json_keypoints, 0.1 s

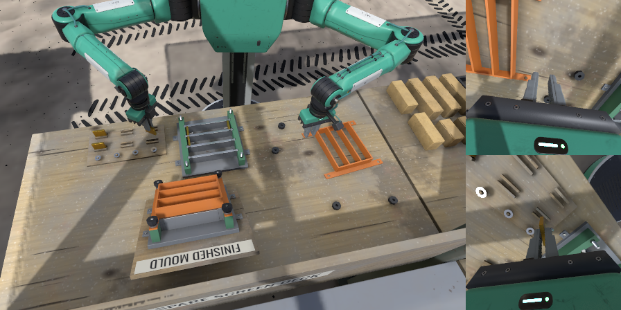R 520 -354 106, 0 0 -100, -90 43 0, 7. L 557 243 115, 0 0 -100, 29 -96 0, 19. Base. Camera 1188 -58 953, -54 2 -84, 1 100 1
{"right": {"points": [520.3, -353.8, 226.3, 532.0, -359.9, 106.2, 507.4, -348.2, 106.3]}, "left": {"points": [556.8, 243.1, 234.7, 562.4, 224.5, 114.7, 551.0, 261.6, 114.7]}, "base": [0.0, 0.0, 0.000]}

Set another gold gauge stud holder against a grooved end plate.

{"right": {"points": [536.2, -304.3, 229.2, 544.1, -310.9, 109.3, 529.0, -297.4, 109.2]}, "left": {"points": [556.8, 243.2, 234.7, 562.4, 224.6, 114.7, 551.1, 261.7, 114.7]}, "base": [-0.1, 0.0, 0.000]}
